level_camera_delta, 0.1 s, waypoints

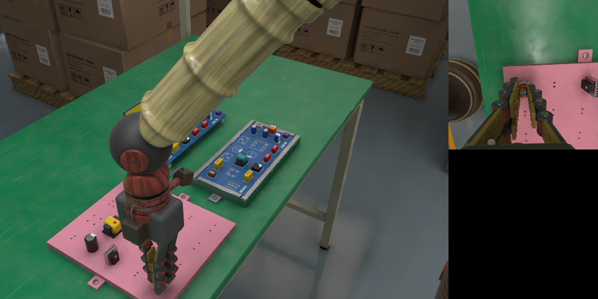R -104 611 462, 0 100 0, -85 0 53, 12. Camera 659, 1 60 80, 100 -1 0

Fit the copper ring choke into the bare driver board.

R504467512500500500497
